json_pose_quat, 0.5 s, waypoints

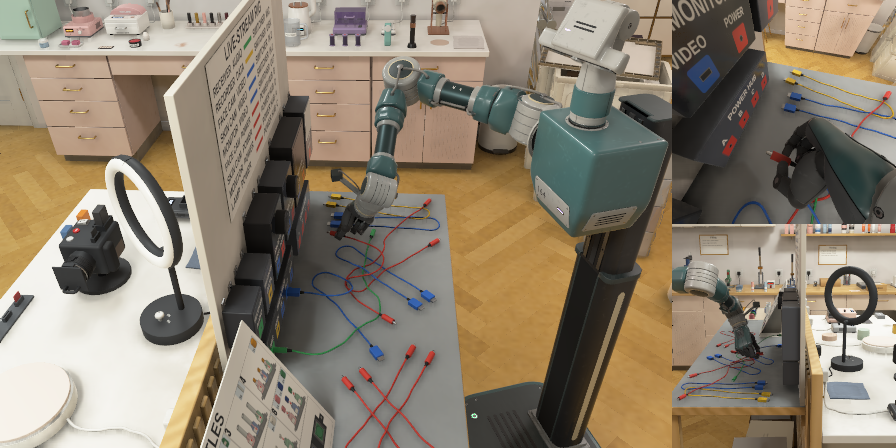R 516 -256 63, 55 5 -84, -35 -89 -28, 1, tips 18 35 106, 19 56 108, 7 45 63, -10 43 56, -22 42 51. Base. Camera 772 929 972, -17 -80 -58, -97 23 -3
{"arm": {"position": [0.516, -0.256, 0.063], "rotation": [0.088, -0.934, 0.213, -0.273], "gripper": 0.001, "thumb": [0.018, 0.035, 0.106], "index": [0.019, 0.056, 0.108], "middle": [0.007, 0.045, 0.063], "ring": [-0.010, 0.043, 0.056], "little": [-0.022, 0.042, 0.051]}, "base": [0.000, 0.000, 0.000]}

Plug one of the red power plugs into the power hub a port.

{"arm": {"position": [0.558, -0.270, 0.041], "rotation": [0.096, -0.937, 0.195, -0.273], "gripper": 0.000, "thumb": [0.021, 0.062, 0.087], "index": [0.025, 0.031, 0.087], "ring": [-0.011, 0.043, 0.055], "little": [-0.022, 0.042, 0.050]}}
